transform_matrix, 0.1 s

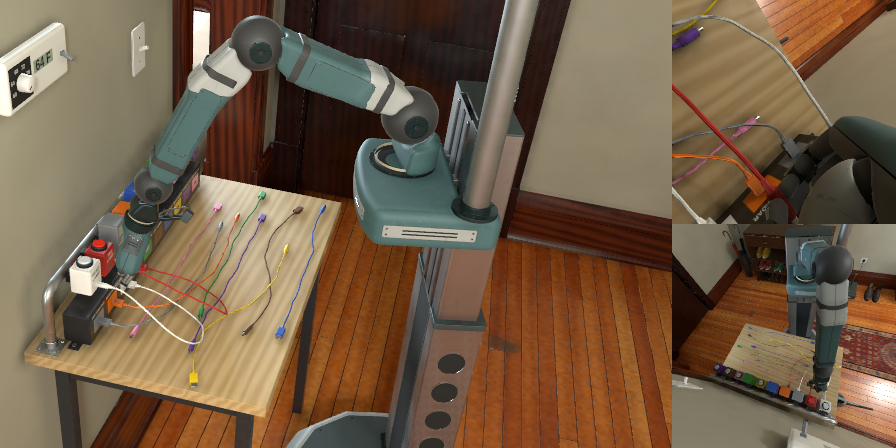R 629 50 128, 19 -56 -81, 27 82 -51, 0, tips 20 35 106, 19 55 108, 7 45 62. Base. Camera 364 1462 1216, -10 -83 -55, -99 4 11
matrix: -0.945 0.267 0.191 0.629 0.118 0.820 -0.560 0.050 -0.306 -0.507 -0.806 0.128; gripper: 0.000; thumb: 0.020 0.035 0.106; index: 0.019 0.055 0.108; middle: 0.007 0.045 0.062
base: 0.000 0.000 0.000

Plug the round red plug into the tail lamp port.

matrix: -0.944 0.267 0.192 0.629 0.119 0.820 -0.560 0.050 -0.307 -0.506 -0.806 0.128; thumb: 0.020 0.040 0.104; index: 0.020 0.051 0.106
